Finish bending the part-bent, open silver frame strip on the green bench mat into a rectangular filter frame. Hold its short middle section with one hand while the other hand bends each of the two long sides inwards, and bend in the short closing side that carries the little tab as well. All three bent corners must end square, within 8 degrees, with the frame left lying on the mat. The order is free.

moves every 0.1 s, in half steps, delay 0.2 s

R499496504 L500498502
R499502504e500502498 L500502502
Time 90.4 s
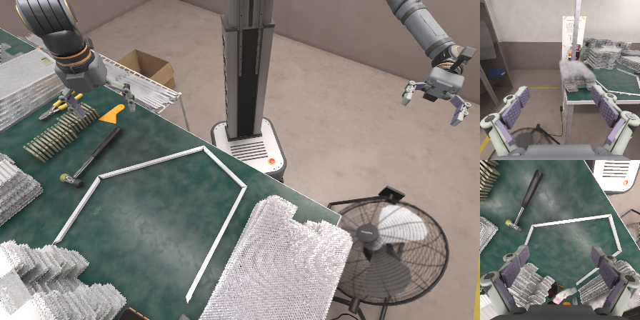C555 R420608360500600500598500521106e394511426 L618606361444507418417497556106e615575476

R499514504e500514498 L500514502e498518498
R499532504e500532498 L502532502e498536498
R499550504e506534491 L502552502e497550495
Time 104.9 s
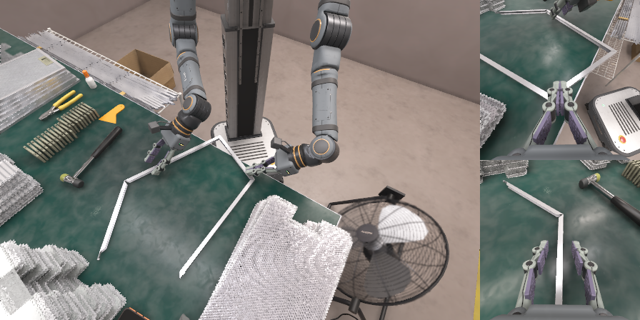C555 R433660356437564457444500583044e450612458 L510662352418557505506500600000e563589419

R453476391501480482500
R447482378501478480500
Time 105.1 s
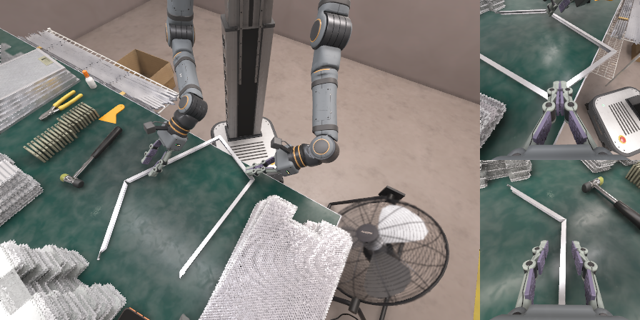C555 R431658351440566455442502581044e445611454 L510662352418557505506500600000e563589419

R442486369501476480500
R441492365502476478500
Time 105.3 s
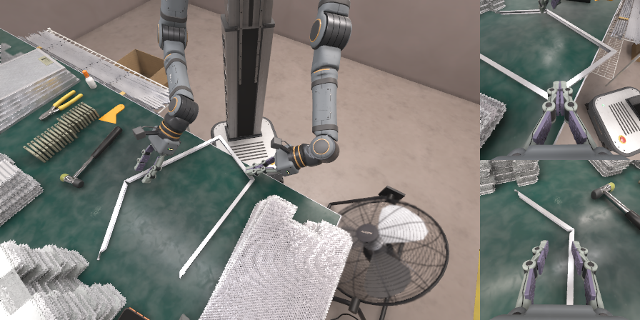C555 R427657343446569452438505578044e439609446 L510662352418557505506500600000e563589419

R441496363500476478500
R441500365500476478500
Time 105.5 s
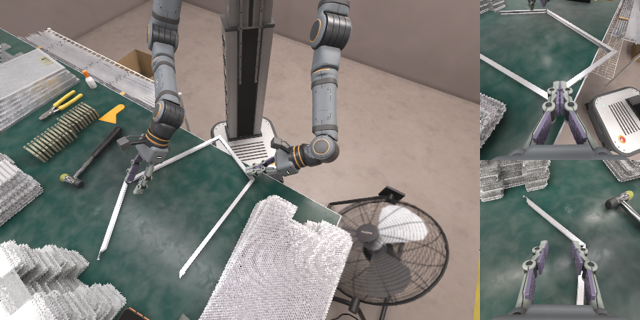C555 R424656335451571451434507575044e436608442 L510662352418557505506500600000e563589419

R445508376499478480500
R449514390499480482500
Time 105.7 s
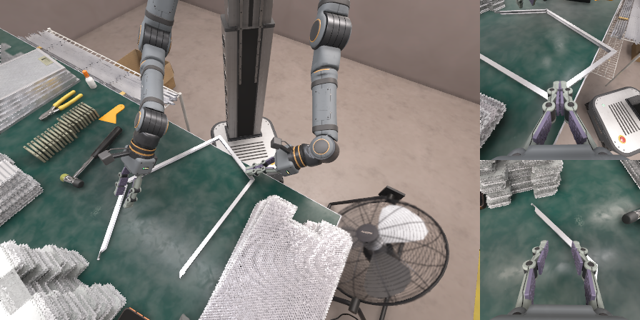C555 R418656321460575447429511570044e433603429 L510662352418557505506500600000e563590419

R459520414498484486500
R471522441498488489500
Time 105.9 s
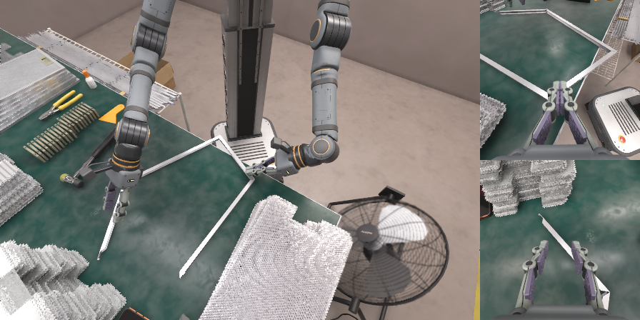C555 R414657311468577446426515566044e433599421 L510662352418557505506500600000e563590419

R487522466
R501520484
